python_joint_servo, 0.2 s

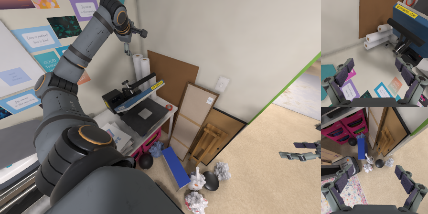R joints 44 18 73 46 -107 124, 637 -229 404, 16 47 -87, 89 -44 -7, 106. L joints 35 85 100 55 -90 -60, 521 610 688, 58 49 -65, -61 -27 -75, 106. Torso joints 877. Camera 129 68 873, 52 45 -72, 66 -76 0
right.servo_j([0.775, 0.318, 1.274, 0.796, -1.873, 2.159])
right.gripper.move(0.106)
left.servo_j([0.616, 1.486, 1.753, 0.957, -1.562, -1.046])
left.gripper.move(0.106)
torso.move(0.877)

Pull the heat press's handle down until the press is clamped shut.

right.servo_j([0.774, 0.319, 1.273, 0.797, -1.872, 2.158])
left.servo_j([0.566, 1.212, 1.692, 0.691, -1.574, -0.635])
torso.move(0.878)
